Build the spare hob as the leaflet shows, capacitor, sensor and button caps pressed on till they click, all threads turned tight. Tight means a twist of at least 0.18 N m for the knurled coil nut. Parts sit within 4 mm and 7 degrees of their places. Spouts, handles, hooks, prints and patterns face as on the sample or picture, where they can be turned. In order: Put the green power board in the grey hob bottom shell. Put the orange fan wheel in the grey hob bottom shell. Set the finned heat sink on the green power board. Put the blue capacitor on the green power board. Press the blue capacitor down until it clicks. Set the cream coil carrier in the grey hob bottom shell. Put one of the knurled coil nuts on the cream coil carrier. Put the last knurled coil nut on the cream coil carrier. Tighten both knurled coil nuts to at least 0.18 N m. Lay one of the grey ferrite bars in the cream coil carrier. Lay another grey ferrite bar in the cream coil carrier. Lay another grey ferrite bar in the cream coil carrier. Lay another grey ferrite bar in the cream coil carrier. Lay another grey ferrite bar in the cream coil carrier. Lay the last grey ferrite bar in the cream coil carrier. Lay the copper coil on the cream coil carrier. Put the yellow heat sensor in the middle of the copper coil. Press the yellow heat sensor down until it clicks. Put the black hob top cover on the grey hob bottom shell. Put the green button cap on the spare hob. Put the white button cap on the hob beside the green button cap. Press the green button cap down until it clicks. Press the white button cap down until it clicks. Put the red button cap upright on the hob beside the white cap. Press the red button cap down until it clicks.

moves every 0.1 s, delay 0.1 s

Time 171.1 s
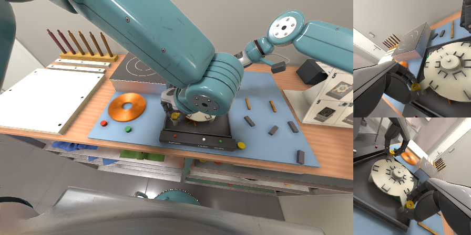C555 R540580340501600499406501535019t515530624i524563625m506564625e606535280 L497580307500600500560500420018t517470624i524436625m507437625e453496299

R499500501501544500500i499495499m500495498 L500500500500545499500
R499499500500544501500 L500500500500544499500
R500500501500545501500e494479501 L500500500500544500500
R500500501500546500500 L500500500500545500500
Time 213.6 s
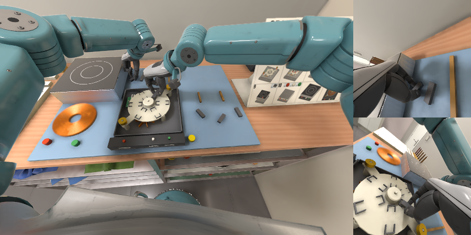C555 R478580335493600504412492547002t515534624i516557626m506545562e570525295 L444593376488598484581500441003t515467625i516441626m506457574e426529312

R498502501497500494500 Lt500494498i501508497m500500498
Lt501489496i502512495m500500497
hold
L500500500t501488497i502512496m500500497
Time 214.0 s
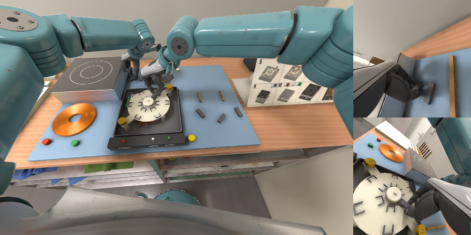C555 R477580335500600500412500547002t515533624i516557626m506545562e564522296 L444593376488598484581500441002t515466624i516442625m506456572e426529312

Rt501509498i501490497 Lm500500497
R500501500t500503499i500497499 Lt501490497i502510497m500500497
R500500500t500499500i500501500 Lm500500497
Rt500499500i500501500 Lm500500497
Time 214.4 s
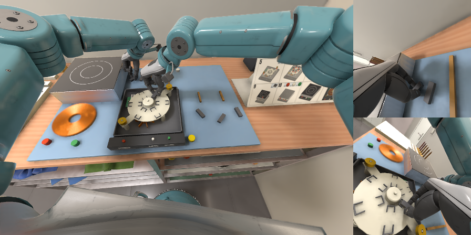C555 R477580335500600500412500547004t515532624i516557626m506545562e564522296 L444593376488598484581500441002t515466624i516442626m506456569e426529312

R500500500t500499500i500502500 Lm500500497
Rt500498500i499502500 L500497500
R499499500t500494499i499507499m500500502 L500493500m500500497
R499497500t500494500i499508499 L501489498500503500500
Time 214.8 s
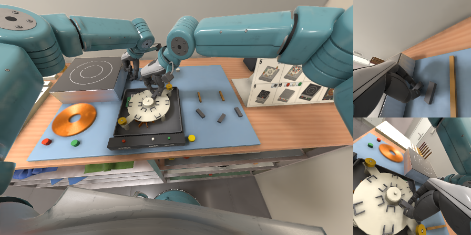C555 R477580335500600500412500547007t515530624i515560626m506545562e564522295 L444592376488598484581500441002t515466624i516442626m506456566e426528312

R500494500t500497500i500506499m500500505 L502485494499506499500t501494499i500507498m500499498
R500491500t500501500i500502500m500497506 L503478487498510498500t501495499i500505498
R501490500t500502500m500499507 L505473481498514497500m500500501e476478490
R508493497500501500500m500500505 L508475475497517497500e474477487
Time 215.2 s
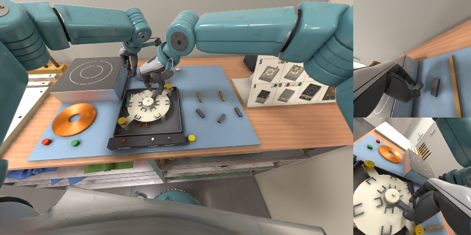C555 R477577335500600500412500547013t515527624i515567625m507543568e564521295 L445584372488598484573498432003t515467624i516442626m506455564e421524310

R519497494m500501504 L509480469497518498500m500500502
R534500490500503500500 L511488464496518498500t501493498i501507498m500500501
R546500486500504500500m500500502e546490486 L513494460496518497500t501492498i501508498m500500499
R553500483500504500500e550489481 L514498457496518498500t501491497i501509497
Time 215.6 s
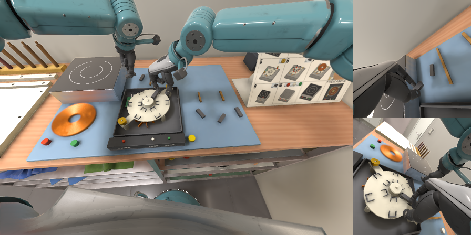C555 R488576332500600500413500550012t515528624i515566625m507543573e573519293 L449577358487598483553492415003t515467624i516442625m506456565e410516305

R555500482499504500500 L514499456496518498500t502490497i502510497
R555501482499504500500 L514501456495517498500t502489496i502511496m500499499
R554503483499505499500 L513502456495517499500t501488496i502512496
R554506482499505499500e544502469 L513502458495517499500
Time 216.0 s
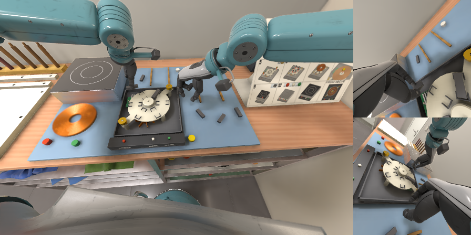C555 R511577325499600500416499555012t515528624i515566625m507543574e594517284 L455577340485597481529486405002t516466624i516442626m507455564e402515300

R554510482500504499500e542506465 L513503461495516499500m500500499e495496495
R551516484500504500500e539513465 L510504470496512499500
R547519486499504500500e534516466 L506504481498508500500
R535517489499503499500e522512475 L503503491499504500500
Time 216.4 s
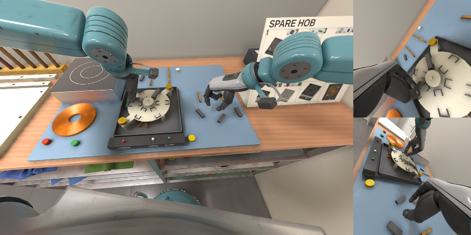C555 R533582317499600501420499560012t515528624i515566625m507543574e613520269 L459578325482596480508481402002t516466624i516442626m507455563e399513298

R522513492499502499500
R511507497 L500500500499500500500
hold
R500500500
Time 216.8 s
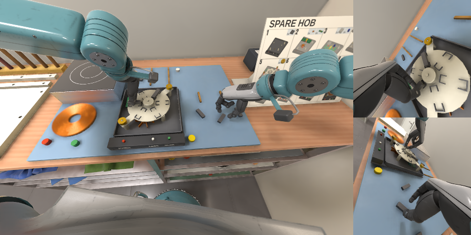C555 R541586314500600500422500562012t515528624i515566625m507543574e620524261 L460578323481596480506480402002t516466624i516442626m507455563e399514298

hold
R500501500
R500507500 L500502501499499500500
R499514500501500500500 L499503501498498500500
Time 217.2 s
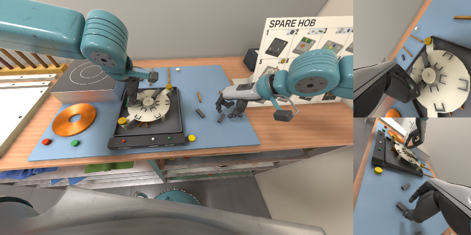C555 R541586314500600500422500562012t515528624i515566625m507543574e620524261 L460578323481596479506480402002t516466624i516442626m507455563e399513298

R499516500 L499503501498498499500
R499513500t500502500i500497500 L500503501
R500508500t500504500i500495500 L500502501501500500500
R500504500i500495500 L500501501503500501500
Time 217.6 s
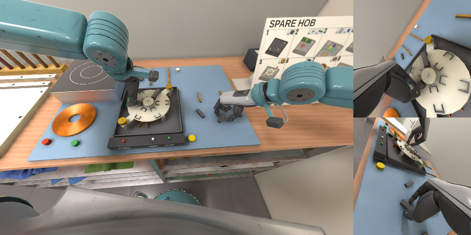C555 R541592314500600500422500562010t515529624i515565626m507543574e620527262 L460580324482596477508478403002t516466624i516442626m507455563e399514298

Rt500504500i501495500 L500501499509500501500
Rt500503500i501494500 L500501497513500501500
Rt500503500i501493499 L500501496514500501500t501492498i501508498
Rt500504500i501493499 L501501496511500501500t501495499i501505499m500500501
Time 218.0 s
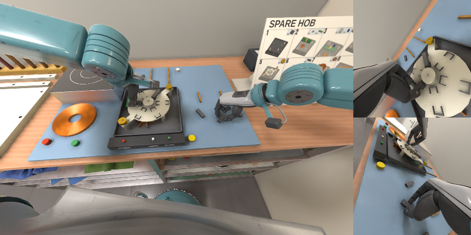C555 R541593315500600501422499562004t515533624i516561626m507543574e620528262 L460580324481598491508492401002t515466624i516442626m507455563e399514299

Rt500501500i500496499 L501501498506500501500m500501502
Rt500505499i501493498m500500499 Li501506498
Rt501509497i502488496m500500497 L500500500500500500500m500501502
Rt501511496i502487495
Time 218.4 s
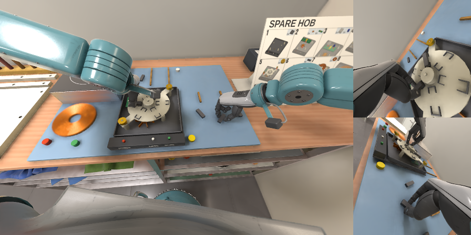C555 R541593315500600501422500562003t515533624i516559626m507543573e620528262 L460581323480598498508500400003t516467624i516442626m507456564e400514299

Rm500500497 Lt500496499i500504499m500500501
Rt501512497i502487496m500500497 Lt500498500i500501500m500500499
Rm500500497 Lt500501500i500499500
Rm500500497 Lt500501500i500499500
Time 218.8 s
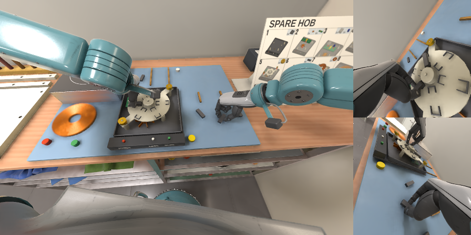C555 R541593314500600501422500562002t515534624i516558626m507544569e620528262 L460581323480598498508500400004t516467625i516441626m507456565e400514299

Lt500502500i500498500
Rt501512496m500500497 L500499500t500503500i500498500
Lt500506500i499493500m500500502
R500498500 L500497500t500504500m500500505
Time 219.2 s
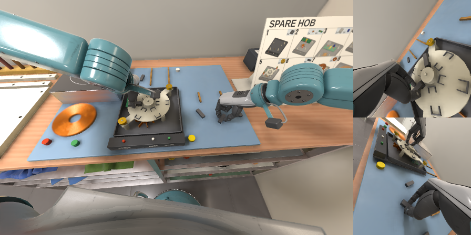C555 R541593314500600500422500562002t515534624i516558626m507544566e620528262 L460580323480598498508500400007t515470625i516439626m507456564e400514299

R499494500m500501497 L500495500t500501500i500496500m500500504
R496490501500502500500 L500491500
R490488502501505501500 L500490501i500500499m500501504
R481483503502510502500 L499493504500497500500
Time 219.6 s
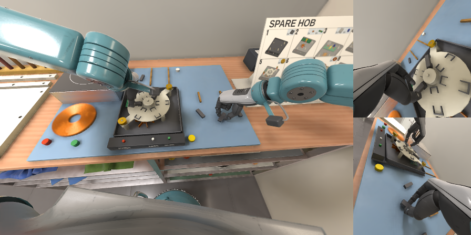C555 R540590315500600500423500564002t515534624i516558626m507545563e620527262 L460578323480598498508500400012t515472625i516434626m507456568e400513299

R473478504502514503500e484484516 L498498509500494499500m500501504
R467477505503516503500 L498500517501489498500
R464479506503517503500 L497500523501485498500m499499502
R462484506503517502500 L497500527501482498500
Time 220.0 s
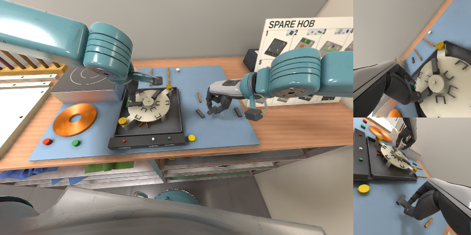C555 R528582317497600505438494578002t515534624i516558626m507545563e614522269 L459577329482598497520500402011t515472625i515434625m507458573e401513299

R460488506504517502500 L497500528501481497500e512499506
R457493506504518503500 L497500528501481497500e511499506
R456497507504518503500 L497499528502482497500i500501500
R455500507504517502500e442494528 L497500528502482498500
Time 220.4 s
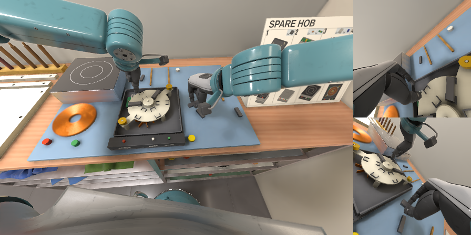C555 R511577320496599511460488591002t515534624i516558626m507545563e598518282 L458577340488599493546500411012t515472625i515433625m506457574e406513302

R455503507504517501500 L496500527502481498500
R456503507504517501500 L496500527502481498500
R459504505504516501500 L497501527502482498500
R469503504503512501500 L497503527503482498500
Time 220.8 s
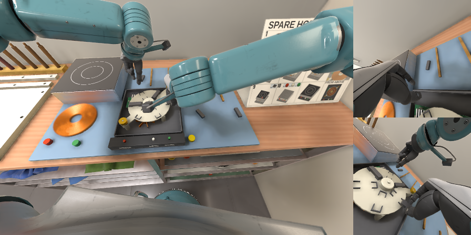C555 R492578323497599517484483597002t515534624i516558626m507545563e572518293 L457577352493599493569500428011t515472625i515434625m506457574e412515306

R481502502502507501500e470500502 L497504526503481498500
R491501501502503500500e486497500 L498506525503481498500
R498500501501501500500 L498508525503482499500
L497509524503482499500
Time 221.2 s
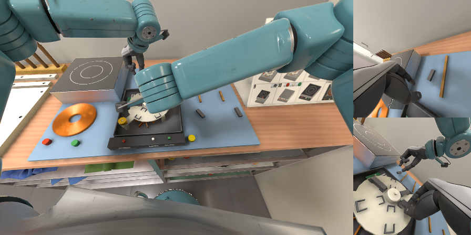C555 R484579324499598520493480598002t515534624i516558626m507545563e558518295 L456579363498600495586499449011t515472625i515434625m506457574e420519309

L497511523503482499500
L498512523503482499500
L498513521503483500500
L498510516503487500500
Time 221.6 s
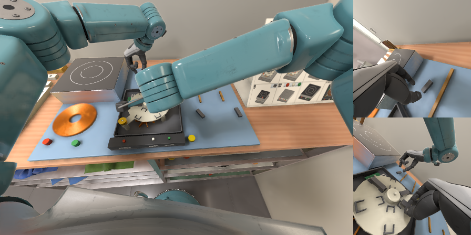C555 R485579324499598520493480598002t515534624i516558626m507545563e558518295 L455584373500600498597499474011t515472625i515434625m506457574e430525312

L498507510502491500500
L499503505
L500501502501499500500
hold
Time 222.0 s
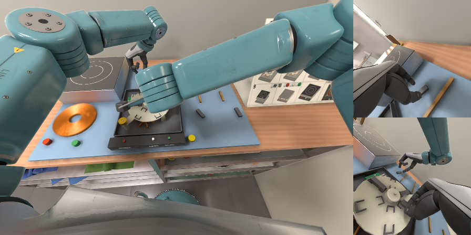C555 R485579324499598520493480598002t515534624i516558626m507545563e558518295 L454586377500600500599500485011t515472625i515434625m506457574e438530313

hold
R500501500501501500500 L501507500
R500502500502502500500 L502514500
R499504500e499506502 L501517500
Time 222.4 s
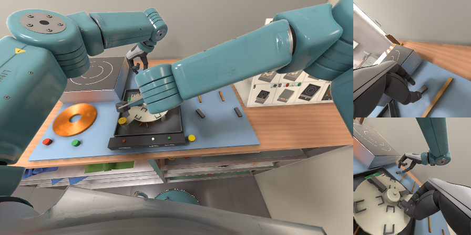C555 R485579324499598521494479598002t515534624i516558626m507545563e558518295 L455588377500600500599500485011t515472625i515434625m506457574e438530313

R499504500e500509502 L500514500500499500500t500497500i500502500e503505501
R500502499499500500500e501508502 L500509500t500494500i500504500
R501500498497500500500e501501500 L500503500500500500500i500504500
R500501500491500499500e502500500 L500501500t500495500i500505500
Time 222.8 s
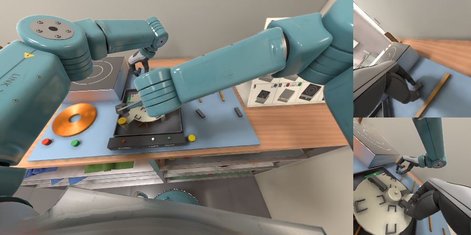C555 R485580324499598521495479598002t515534624i516558626m507545563e558520295 L455593377500600500599500486007t515468625i515436625m506457574e439532314

R500502503487500499500 Lt499495500i500505500
R500502504486500500500 Lt499495500i500505500
R500502504489500500500 Lt500498499i500502499
R499500502494500500500 Lt501494498i501506498m500500499
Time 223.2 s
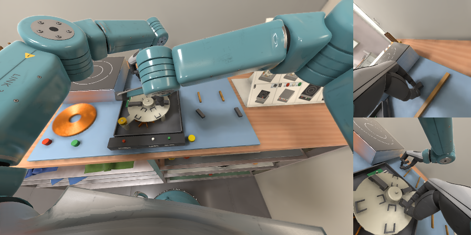C555 R485581325500600503495497600002t515534624i516558626m507545563e559522296 L455593377500600500599500485002t515465625i515439626m506457574e439532314

R499500501 Lt501490496i502510496m500500497
Lt501487495i502511496
Lt501488496m500500497
Rt501509497i501490497 Lt501488496m500500497
